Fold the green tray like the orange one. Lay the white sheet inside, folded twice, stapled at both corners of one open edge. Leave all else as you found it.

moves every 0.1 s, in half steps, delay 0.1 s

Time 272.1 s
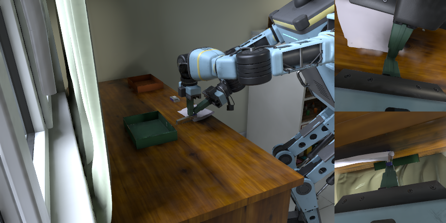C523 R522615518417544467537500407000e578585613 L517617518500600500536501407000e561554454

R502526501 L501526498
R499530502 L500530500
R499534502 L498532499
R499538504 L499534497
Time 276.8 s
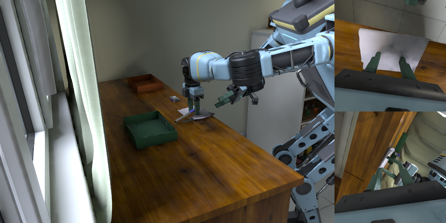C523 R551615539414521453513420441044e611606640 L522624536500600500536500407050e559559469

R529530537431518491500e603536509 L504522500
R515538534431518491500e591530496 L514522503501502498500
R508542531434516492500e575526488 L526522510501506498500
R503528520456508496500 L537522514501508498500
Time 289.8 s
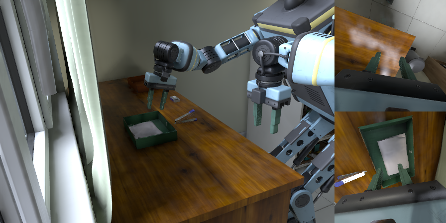C523 R483599499474596490410472467041e542570563 L563593429500600500547500412050e619544375

R502486501
R500500500500500500500
hold
R504500506 L499500508500500500506
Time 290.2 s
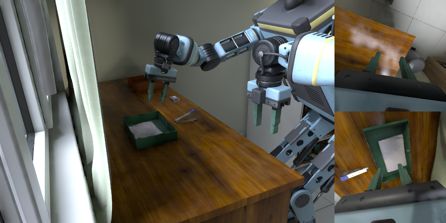C523 R484594500474596490410472467041e541568563 L563593429500600500547500412050e619544375

R527500536 L492502544500498500500
R553496569501498498500e498532585 L486506582500496500506
R563494588e494516611 L484508605
R567494589501498496500e496496618 L482508609500496500506
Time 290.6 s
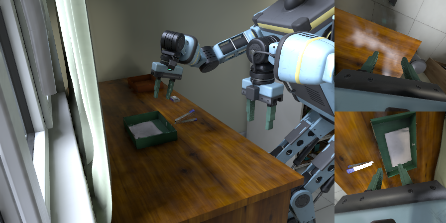C523 R491593509474596490410473466041e541572572 L561594441500600500549500413062e610544378

R570494586502498494500e499482620 L482506604
R568494586e504468619 L482506604500496500505
R567494588501500496500e511458618 L484506605500496500500
R569494588502498494500e521450615 L483506607502496501506
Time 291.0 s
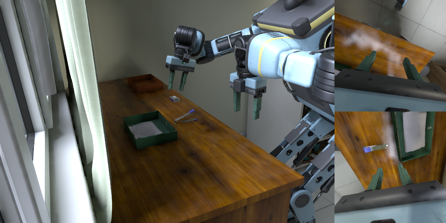C523 R505592528476597491410474465041e541569597 L558595464501600499551499414073e587545390

R569492588e529448609 L482508604502496501500
R567492588500498494500e538462602 L482508604500496500506
R567494588e547482591 L482508604
R563494582501500496500e550488583 L482506598502498501500
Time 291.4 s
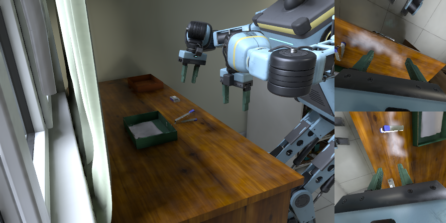C523 R520591546479597492410477464041e547560621 L554597487501600499554499416085e569547408

R542496552501500496500e533492549 L489504562502498501500
hold
L498500499
hold
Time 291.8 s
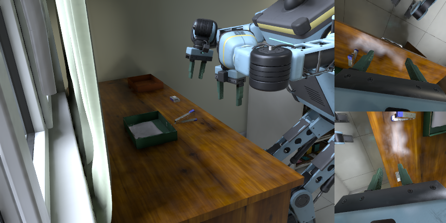C523 R527590555481598492409479463041e554559632 L552598498500600500555500416085e561547421

hold
B501497499
B504494497
L500500500 B508489496
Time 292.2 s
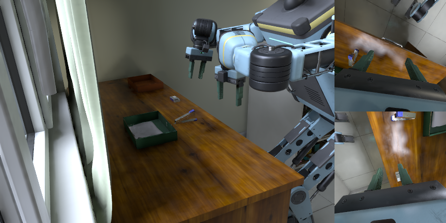C523 R526590556481598492409479464041e554559632 L552598498500600500554500416085e561547421

B511484494
B514480492
B517477491
B520473490
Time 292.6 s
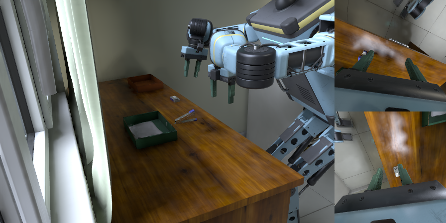C523 R521590565481598493408479465041e551559639 L546598507500600500553500415085e554547428

B522470489
B523467487
B524465486
B526463486
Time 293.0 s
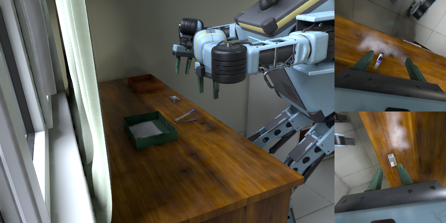C523 R511590581480598493407479469041e544559654 L534598522500600500550500413085e540547442

B527462485
B527461485
B527462485
R502500501 B527462486
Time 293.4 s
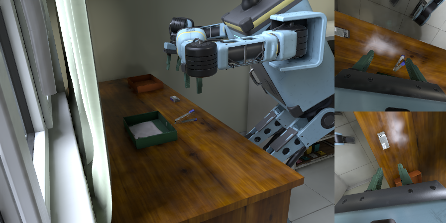C523 R500590602480598494406479473041e536559673 L520598542500600500546500411085e524547462

B526463486
B525465486
B523467487
B522469488
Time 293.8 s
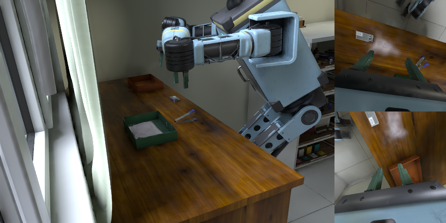C523 R491590622480598495405479477041e530559692 L508598561500600500542500409085e508547481

B520473489
B517476491
B514480492
B511484494
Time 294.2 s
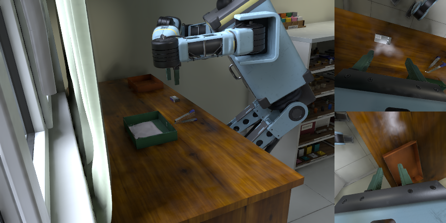C523 R484590637480598495404479480041e525559706 L500598576500600500539500408085e496547497

B508489495
B505493497
hold
hold
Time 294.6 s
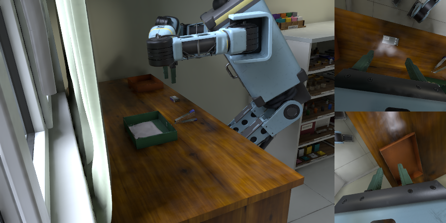C523 R482590643480598496404479481041e524559713 L497598582500600500538500407085e492547504

hold
hold
hold
L509542505
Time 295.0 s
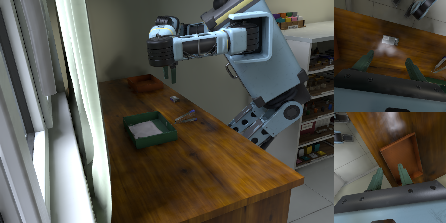C523 R483590643480598496404479481041e524559713 L497598581500600500538500408085e492547504

L517584511500498500500
L523602513
L520594514502498501500
L514574509
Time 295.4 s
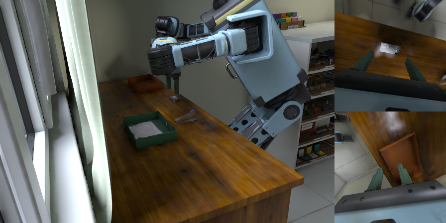C523 R483590643480598496404479481041e524559713 L501615583500600500539500408085e492556506

L503548503
L500524500
L500508500500500500481
L499500502
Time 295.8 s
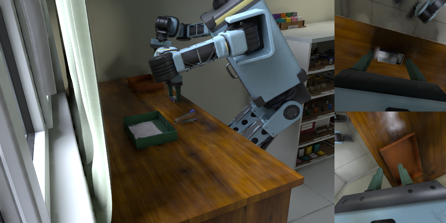C523 R483590643480598496404479481041e524559713 L502624584500600500539500408085e493563507

L499498504500500500470
L498500506
L498500506500500500461
L498500506
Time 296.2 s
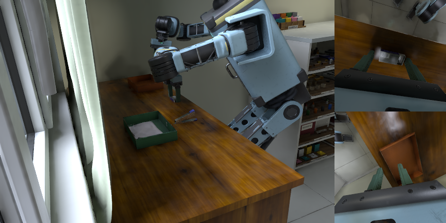C523 R483590643480598496404479481041e524559713 L501624585500600500539500408075e493563508

hold
L499500502
L499500502
hold
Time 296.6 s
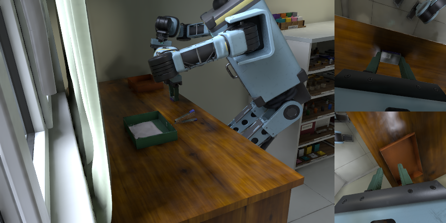C523 R483590643480598496404479481041e524559713 L501624586500600500539500408048e493563508

L500494500e497490501
L500470500e495476502
L500444500
L500432500
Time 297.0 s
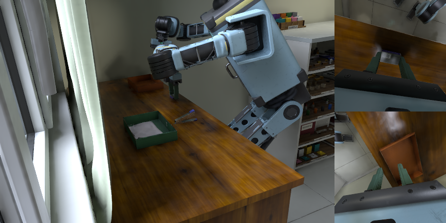C523 R482590643480598496404479481041e524559713 L501619586500600500539500408048e492561508

L499436497
L501460498
L500486500
hold
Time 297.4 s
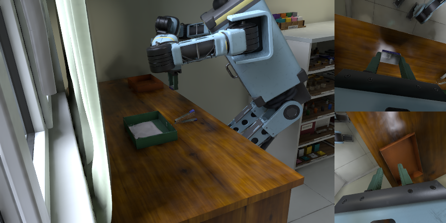C523 R483590643480598496404479481041e524559713 L501609586500600501539501408048e491554508

hold
L470500489498458499500
L442500478498416499500
L430500471500400500500
L430500471500400500500e507498471
